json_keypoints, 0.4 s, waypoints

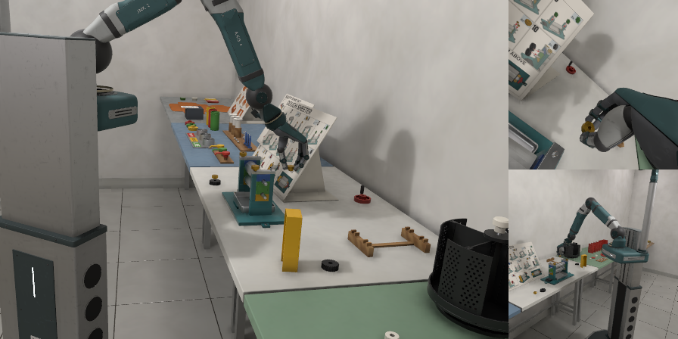R 395 -464 1029, 1 -1 -100, 56 -83 1, 16, tips 15 29 124, 22 61 126, 4 59 125. Base. Camera -943 -892 1389, 89 37 -26, 39 -92 6
{"arm": {"points": [393.7, -462.9, 1148.8, 384.5, -449.2, 1028.6, 404.9, -479.2, 1029.1], "thumb": [14.7, 28.6, 124.4], "index": [21.8, 61.0, 125.8], "middle": [3.7, 58.8, 125.4]}, "base": [0.0, 0.0, 0.000]}

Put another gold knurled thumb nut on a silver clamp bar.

{"arm": {"points": [385.8, -405.2, 1162.8, 379.7, -396.9, 1042.8, 392.8, -414.2, 1042.9], "thumb": [16.1, 40.6, 121.4], "index": [21.0, 52.2, 122.8], "middle": [3.9, 56.4, 124.4]}}
